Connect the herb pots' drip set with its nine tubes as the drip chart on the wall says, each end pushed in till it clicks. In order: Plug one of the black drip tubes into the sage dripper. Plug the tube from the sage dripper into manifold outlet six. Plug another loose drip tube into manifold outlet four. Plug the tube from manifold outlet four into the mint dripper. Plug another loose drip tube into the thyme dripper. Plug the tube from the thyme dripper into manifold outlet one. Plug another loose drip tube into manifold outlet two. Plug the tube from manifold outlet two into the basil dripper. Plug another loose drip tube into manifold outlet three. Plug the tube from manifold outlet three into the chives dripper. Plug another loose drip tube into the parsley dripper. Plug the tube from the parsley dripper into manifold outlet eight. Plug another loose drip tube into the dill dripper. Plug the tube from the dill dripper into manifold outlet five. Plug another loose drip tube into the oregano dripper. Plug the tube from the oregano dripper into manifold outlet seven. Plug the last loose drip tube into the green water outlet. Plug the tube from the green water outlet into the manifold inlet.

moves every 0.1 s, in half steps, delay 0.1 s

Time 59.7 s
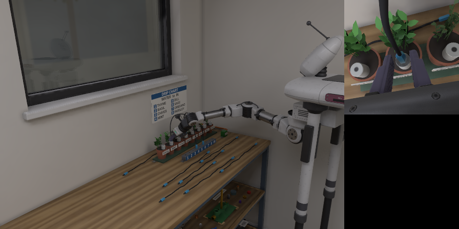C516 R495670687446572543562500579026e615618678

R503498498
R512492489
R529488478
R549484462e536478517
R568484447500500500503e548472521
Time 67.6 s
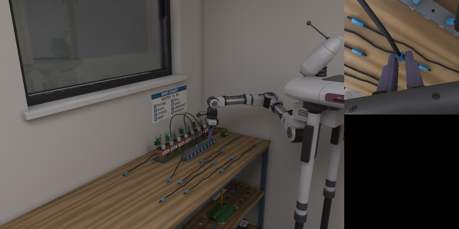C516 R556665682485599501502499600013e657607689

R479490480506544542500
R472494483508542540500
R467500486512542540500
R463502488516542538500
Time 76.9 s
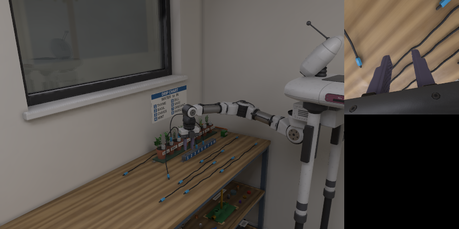C516 R519664632499600502594500533032e602615666

R424516433454536492500
R424530455453536495500
R426550480453536498500
R434564498453534502500
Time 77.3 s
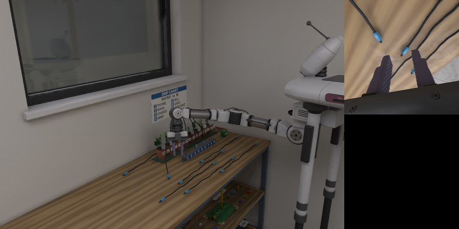C516 R504668617503595469600499508032e589624653

R448572508460532505500e499562496
R462568508466528506500e506558506
R478552503477520506500e512546511
R489536498484512506500
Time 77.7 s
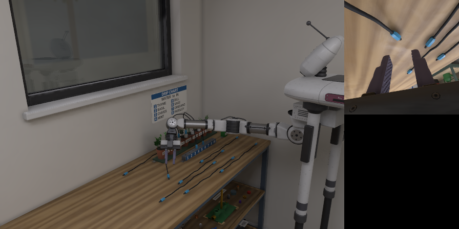C516 R493681617493583444599499486032e587637650

R496516498492506503500
R500506500
hold
hold
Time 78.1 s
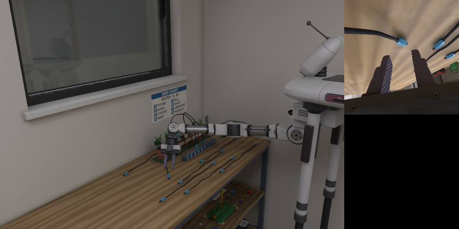C516 R492686616488578438598500481032e589642652

hold
R499504498507494500500
R497508492513488498500
R496516483521480498500
R497526481525476498500
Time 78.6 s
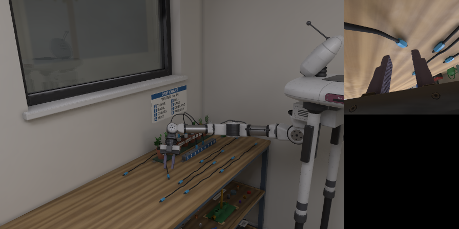C516 R491687615492581443599500486032e587640649

R498532479519482499500
R499536481511490498500
R499530488
R498518494
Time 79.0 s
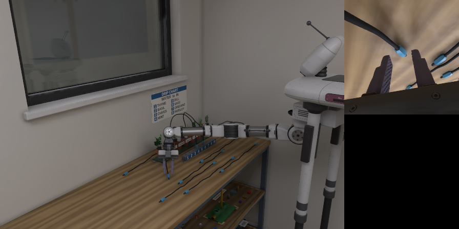C516 R491693611499587451600500498032e582639641

R499508498501500502500
hold
hold
hold
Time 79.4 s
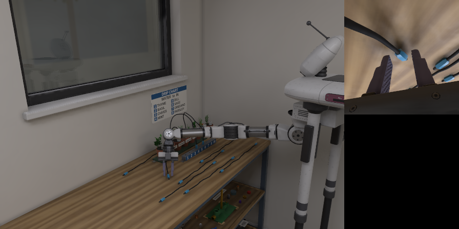C516 R491695611499588452600500498032e582640640

R500502500
R503504501499500498500
R503506501
R503506501
hold
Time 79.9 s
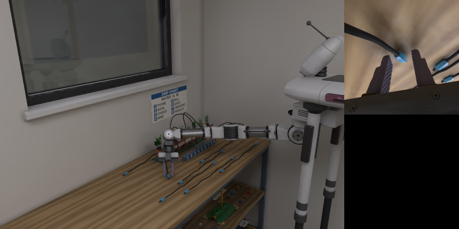C516 R491696611499587452600500498032e582640640

hold
hold
R500500500500500500468
hold
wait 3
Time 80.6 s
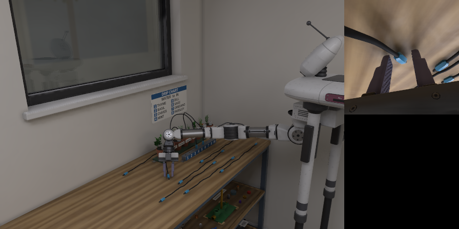C516 R491696611499587452600500498028e582641640

hold
hold
hold
R500490500
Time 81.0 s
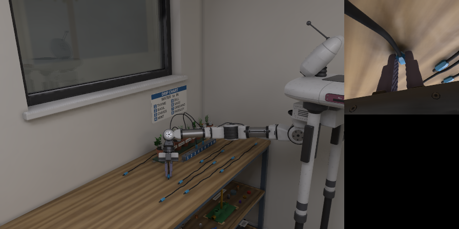C516 R491696611499587452600500498013e582641640

R500474500
R500460500
R500454500
R500464500
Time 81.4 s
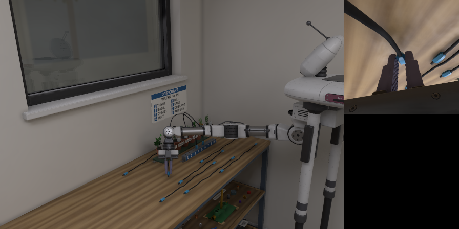C516 R491689611499588452600500498013e582638641

R500482500
hold
hold
hold
R506492501504498499500
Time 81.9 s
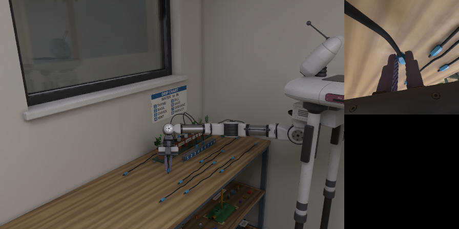C516 R491687611499588452600500498013e582637641

R514480503510492501500e506476516
R527464504520484501500e508464523
R538454506530478502500
R548448511538472503500
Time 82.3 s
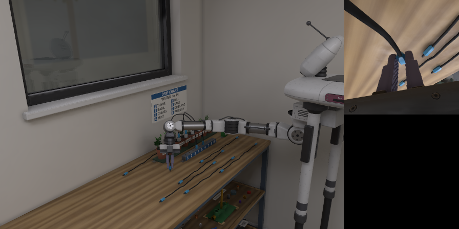C516 R495682612502592460600500505013e583633644

R557450524544468504500
R564462539546466508500
R566476552547466509500e546450558
R565490565547466512500
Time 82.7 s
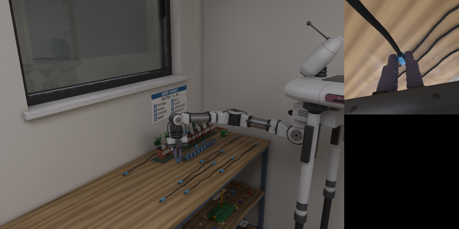C516 R508673619501600495595500530013e591621656

R562496572544466516500
R561500577544466519500
R561502577542466520500e577462564
R557504578540466524500e584462562
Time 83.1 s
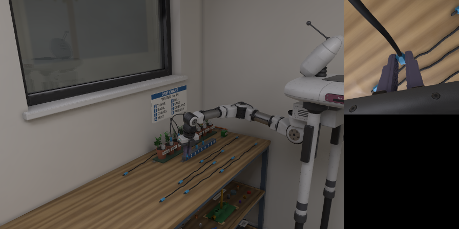C516 R519672632488597521587500549013e601616666

R551508579539466527500
R539512584538466528500
R527516583533468528500
R509522578527472525500e573506538
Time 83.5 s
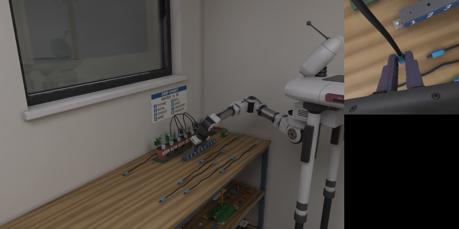C516 R528674649463584540573499569013e619610678

R490524572521478520500e554510527
R470522563513486513500e527516516
R458520557507492510500e507520507
R453514546e490518499
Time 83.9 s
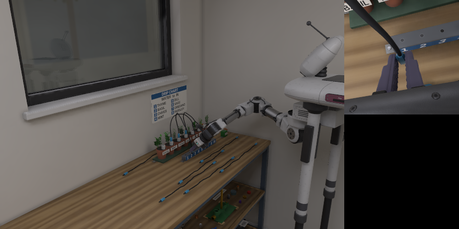C516 R524679664447573543562499578013e630613684

R458512535e482514495
R470508523
R479504516
R491502508
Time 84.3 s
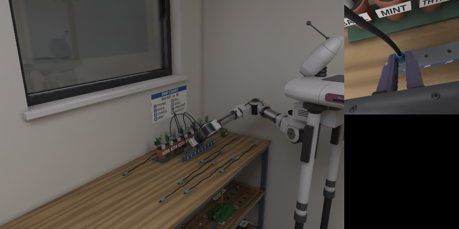C516 R518681669446572543562499578013e628615684

R497500502
hold
hold
R500504500
R500510500503500501500
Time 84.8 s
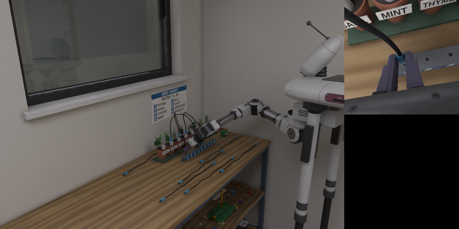C516 R517681670446572543562500579013e627616684

R501516502
R500520500
R500522500
R500522500
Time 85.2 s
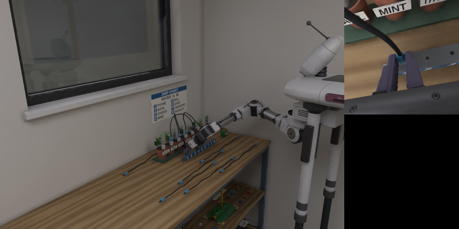C516 R517684670446571544562499579013e627618684

R501526502500500500500
R501532502
R500534500
R499536503
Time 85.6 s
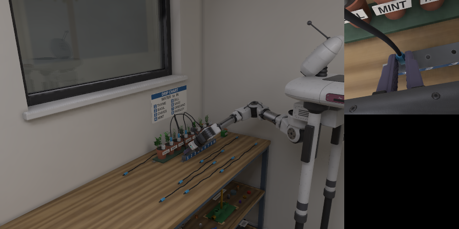C516 R517685670444569545562499579013e627620684

R499540503
R499542503
R499544503
R499546503
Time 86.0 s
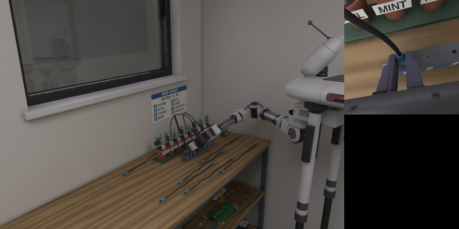C516 R517686670443568546562499579013e627621684

R499546503
R499544503
R499542503
R499544503
hold
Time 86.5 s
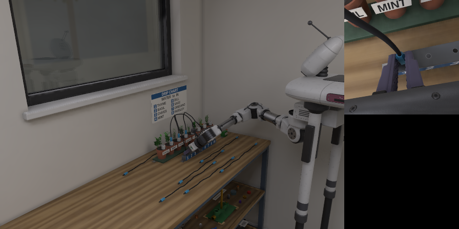C516 R517687670443568546562499579013e627622684

R499546503
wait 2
R499532503
R499516503
R499506503
R499496503
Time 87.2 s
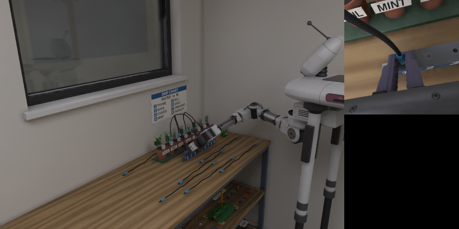C516 R517687670444570545562499579013e627622684

hold
R498494501
hold
hold
R500500500
